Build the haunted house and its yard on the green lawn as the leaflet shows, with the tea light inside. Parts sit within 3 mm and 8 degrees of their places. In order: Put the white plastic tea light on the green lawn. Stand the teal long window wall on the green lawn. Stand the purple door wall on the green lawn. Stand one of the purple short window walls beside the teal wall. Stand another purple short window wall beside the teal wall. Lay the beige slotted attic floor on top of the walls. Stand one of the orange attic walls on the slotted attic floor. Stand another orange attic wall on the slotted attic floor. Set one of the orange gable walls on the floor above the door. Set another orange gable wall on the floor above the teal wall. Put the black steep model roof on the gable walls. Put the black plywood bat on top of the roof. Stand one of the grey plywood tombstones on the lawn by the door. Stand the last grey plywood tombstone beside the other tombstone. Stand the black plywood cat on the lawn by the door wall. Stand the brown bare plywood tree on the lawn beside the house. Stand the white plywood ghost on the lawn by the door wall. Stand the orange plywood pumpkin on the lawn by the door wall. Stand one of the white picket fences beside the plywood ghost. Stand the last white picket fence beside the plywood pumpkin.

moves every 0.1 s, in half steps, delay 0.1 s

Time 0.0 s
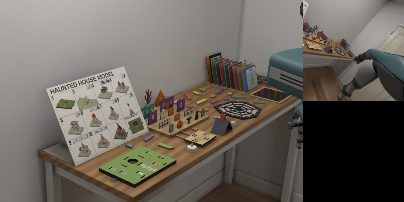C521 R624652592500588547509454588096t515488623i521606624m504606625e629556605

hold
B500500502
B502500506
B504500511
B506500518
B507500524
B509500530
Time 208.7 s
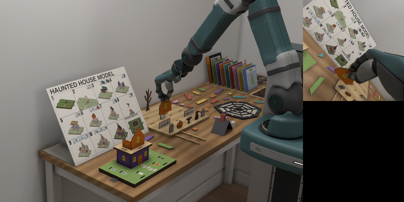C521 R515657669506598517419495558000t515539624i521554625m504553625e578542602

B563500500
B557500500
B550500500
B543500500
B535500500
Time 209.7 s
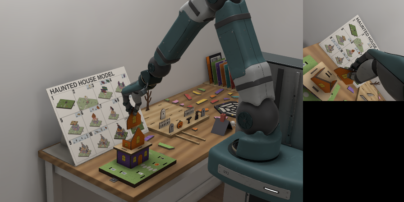C521 R488657635506598517419495558000t515539624i521554625m504553625e551542567

hold
hold
hold
hold
R485510485502498504500
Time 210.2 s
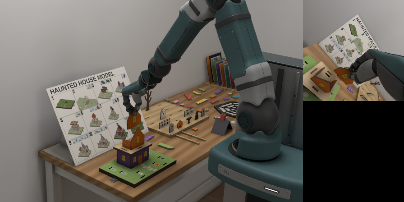C521 R489657635506598517419495558000t515539624i521554625m504553625e551542567

R472522469503494505500
R473538471
R484546483502498504500
R492542493
R495532496500500500500
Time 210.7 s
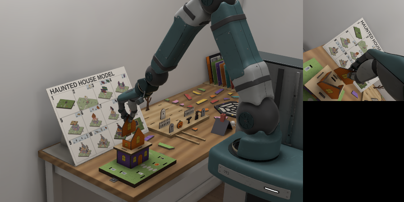C521 R484664631503598519417492556000t515539624i521554625m504553625e547545569

R498518496
R500510500500500500500
R500504500
hold
hold
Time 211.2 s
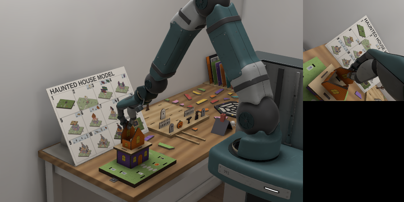C521 R484669630502598518417492555000t515539624i521554625m504553625e544547572

R502500499
R506502499
R506504499
R504506498501500502500
R502506499
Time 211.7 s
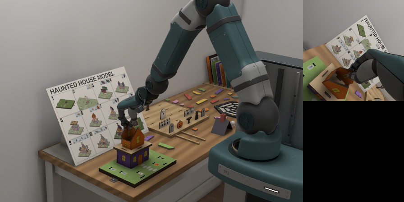C521 R484670630502598519417491555000t515539624i521554625m504553625e544547572

R500508500500500500500t500507498i499494497
R500508500
R500508500
R500508500
R500508500
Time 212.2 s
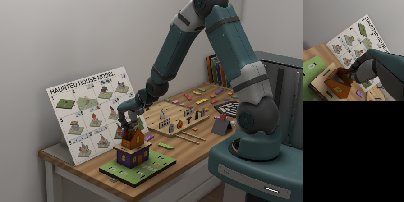C521 R485672630502598519417491555000t515538624i520553625m504553625e543548573

R500506500
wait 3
Rt500504499i500497499m500499500
Rt500501500i500500501m500500501
Rt500498500i500502500m500502500
Rt500496500i500504500m500504500
Rt500495500i500504499m500505499
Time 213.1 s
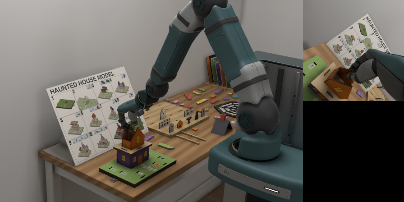C521 R485672630502598519417491555002t515537624i520555625m504554626e543549574

Rt500497500m500506500
Ri500503500
hold
R500488500t501499500i501502501
R500468500
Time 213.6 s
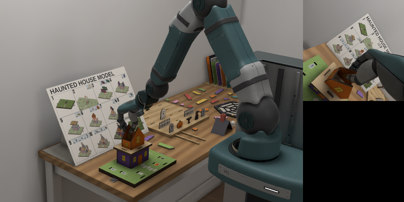C521 R485673630502598519417491555012t515533624i520560625m504561625e543549574

R500452500496504502500
R501446502490512503500
R499452503484518504500
R499466503480520504500
R499478503481520503500
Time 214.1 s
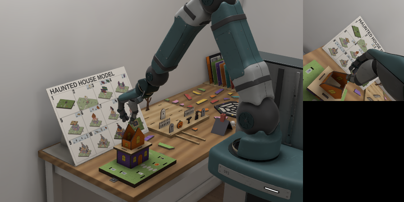C521 R485662630501599513421493562013t515532624i521561625m504561626e548544568

R502486504485516501500
R502490504489512501500
R501494502494508501500
hold
R500498500498502501500i500501500
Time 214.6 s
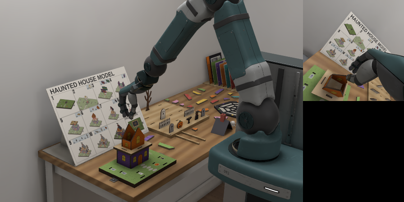C521 R485658630500600500430500572013t515532624i521561625m504561626e550543567

hold
R500500500
hold
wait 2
B496500500
B490500500
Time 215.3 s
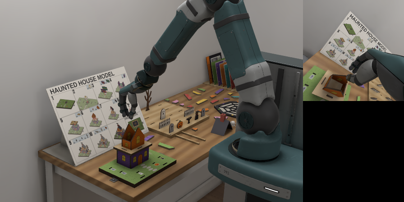C521 R485658630500600500431500572014t515532624i521562625m504561626e550543567

B482500500
B474500500
B466500500
B459500499
B453500499
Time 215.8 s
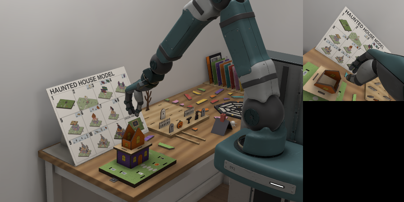C521 R491658638500600500431500572014t515532624i521562625m504561626e556543575

B447500499
B442500500
B437500499
B433500499
B429500499
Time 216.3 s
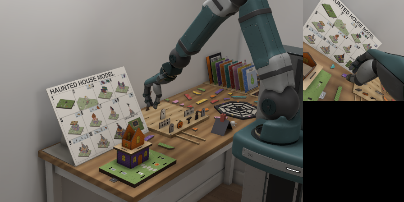C521 R508658660500600500431500573014t515532624i521562625m504561626e574543597

B426500500
B425500499
B424500499
B424500499
B424500500
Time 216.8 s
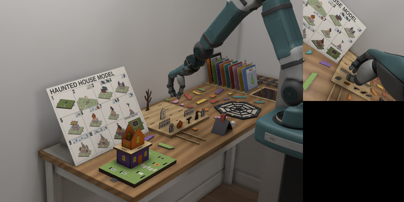C521 R532658690500600500431500573014t515532624i521562625m504561626e597543627

B426500499
B428500499
B431500499
B434500500
B438500499
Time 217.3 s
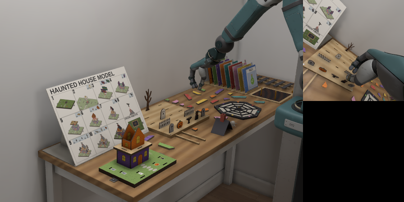C521 R555658720500600500432500573014t515532624i521562625m504561626e620543656

B444500499
B450500499
B457500500
B463500500
B470500500
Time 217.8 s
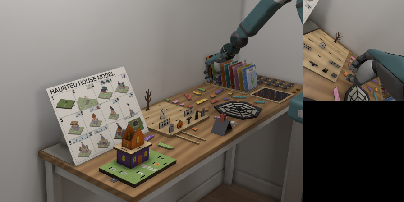C521 R573658742500600500432500573014t515532624i521562625m504561626e638543678

B478500500
B486500500
B493500500
hold
hold
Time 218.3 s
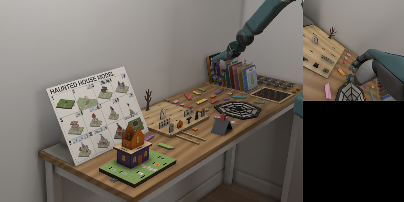C521 R580658750500600500432500573014t515532624i521562625m504561626e644543687

R500510479500498500500t500496500i500503500m500504500
R504520457500494500500t500490500i500510500m500510500
R505532434500490500500
R506540419502486499500m500506500
R506544410502484499500
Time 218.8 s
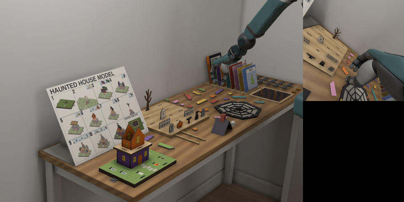C521 R580662742500600500429500570029t515525624i521570625m504569626e644542685

R505544409500484500500
R507544408499484498500
R506542410499482498500
R503536423500484500500
R501530440500488500500
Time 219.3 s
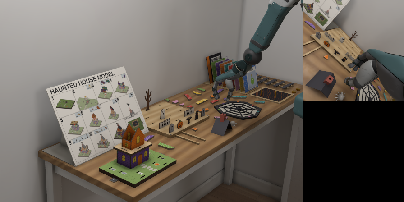C521 R582673720501600501419500559033t515523624i521572625m504571626e640543681

R500522463500492500500
R498516480
R499510489
hold
R499500498500500500500
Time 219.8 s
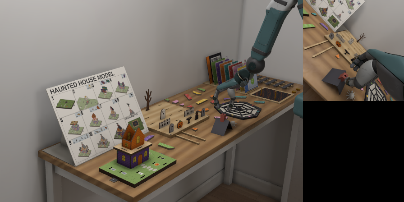C521 R583679711500600501416500554033t515523624i521572625m504571626e636544681

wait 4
R501500502
hold
hold
hold
R500516500
R500530500498502501500
R500540500
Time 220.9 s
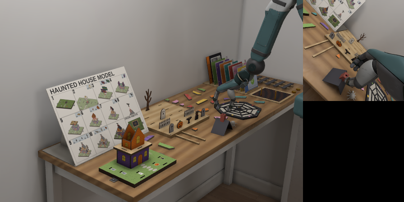C521 R583681711500600501416500554033t515523624i521572625m504571626e635545681

R502536499
R502528499
R500518500
R500510500
hold
